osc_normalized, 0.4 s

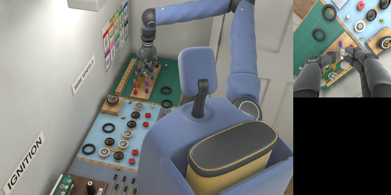R 741 -176 141, 0 6 -100, 0 100 6, 12, tips 0 -17 176, 15 17 177, -15 18 178. Base. Camera -551 519 1249, 66 -36 -66, -47 -88 1

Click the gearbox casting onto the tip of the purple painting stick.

[-0.015, -0.006, -0.010, 0.045, -0.005, 0.000, 1.00, 0.000, 0.000, 0.000, 0.000, 0.000, 0.000, 0.000, 0.000, 0.000, 0.000, 0.000, 0.000]
